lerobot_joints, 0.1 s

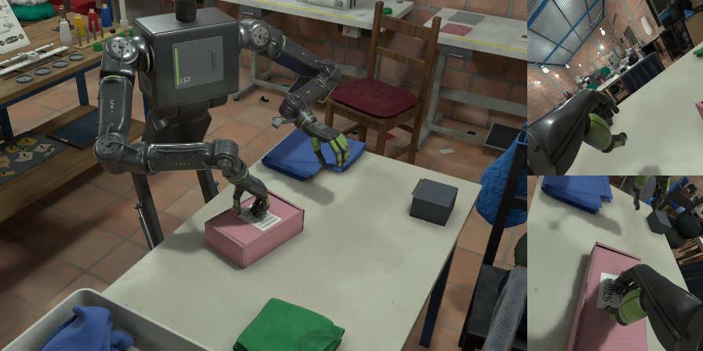R joints 57 25 -67 89 75 -73 -28, 453 -29 95, -6 -17 -98, 10 98 -17, 30, tips 15 24 125, 20 69 125, 4 70 125, -12 70 122, -27 72 109. L joints 13 59 -45 135 -17 -77 85, 442 272 153, 49 9 -87, -82 -28 -50, 40, tips 15 -19 124, 21 -75 125, 4 -74 125, -13 -75 122, -28 -77 109. Torso joints 438. Base. Camera 1605 -667 1059, -72 43 -54, 50 86 2
{"right_j1.pos": 57.3, "right_j2.pos": 24.9, "right_j3.pos": -67.4, "right_j4.pos": 89.1, "right_j5.pos": 75.0, "right_j6.pos": -73.0, "right_j7.pos": -27.8, "right_grip.pos": 32, "right_thumb_x.pos": 14.9, "right_thumb_y.pos": 23.9, "right_thumb_z.pos": 124.7, "right_index_x.pos": 20.5, "right_index_y.pos": 69.0, "right_index_z.pos": 124.9, "right_middle_x.pos": 4.4, "right_middle_y.pos": 69.6, "right_middle_z.pos": 125.4, "right_ring_x.pos": -12.5, "right_ring_y.pos": 69.8, "right_ring_z.pos": 121.8, "right_little_x.pos": -27.4, "right_little_y.pos": 72.1, "right_little_z.pos": 109.3, "left_j1.pos": 12.7, "left_j2.pos": 58.6, "left_j3.pos": -44.5, "left_j4.pos": 134.7, "left_j5.pos": -17.0, "left_j6.pos": -77.2, "left_j7.pos": 84.7, "left_grip.pos": 42, "left_thumb_x.pos": 15.2, "left_thumb_y.pos": -19.2, "left_thumb_z.pos": 124.2, "left_index_x.pos": 21.2, "left_index_y.pos": -74.5, "left_index_z.pos": 125.4, "left_middle_x.pos": 3.7, "left_middle_y.pos": -74.1, "left_middle_z.pos": 125.3, "left_ring_x.pos": -12.8, "left_ring_y.pos": -75.1, "left_ring_z.pos": 121.8, "left_little_x.pos": -27.7, "left_little_y.pos": -77.2, "left_little_z.pos": 108.7, "t1.pos": 438.3, "forward.pos": 0.0, "left.pos": 0.0, "turn_left.pos": 0.0}

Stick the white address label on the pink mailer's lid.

{"right_j1.pos": 57.2, "right_j2.pos": 26.6, "right_j3.pos": -66.8, "right_j4.pos": 88.7, "right_j5.pos": 76.1, "right_j6.pos": -73.4, "right_j7.pos": -29.8, "right_grip.pos": 32, "right_thumb_x.pos": 14.9, "right_thumb_y.pos": 24.0, "right_thumb_z.pos": 124.7, "right_index_x.pos": 20.4, "right_index_y.pos": 69.1, "right_index_z.pos": 124.9, "right_middle_x.pos": 4.3, "right_middle_y.pos": 70.6, "right_middle_z.pos": 126.2, "right_ring_x.pos": -12.5, "right_ring_y.pos": 69.8, "right_ring_z.pos": 121.9, "right_little_x.pos": -27.4, "right_little_y.pos": 71.9, "right_little_z.pos": 109.3, "left_j1.pos": 12.7, "left_j2.pos": 58.6, "left_j3.pos": -44.5, "left_j4.pos": 134.7, "left_j5.pos": -17.0, "left_j6.pos": -77.2, "left_j7.pos": 84.8, "left_grip.pos": 42, "left_thumb_x.pos": 15.3, "left_thumb_y.pos": -19.1, "left_thumb_z.pos": 124.2, "left_index_x.pos": 21.1, "left_index_y.pos": -74.6, "left_index_z.pos": 125.4, "left_middle_x.pos": 3.7, "left_middle_y.pos": -74.1, "left_middle_z.pos": 125.2, "left_ring_x.pos": -12.7, "left_ring_y.pos": -75.1, "left_ring_z.pos": 121.7, "left_little_x.pos": -27.8, "left_little_y.pos": -77.3, "left_little_z.pos": 108.7, "t1.pos": 438.2, "forward.pos": 0.2, "left.pos": 0.0, "turn_left.pos": 0.0}
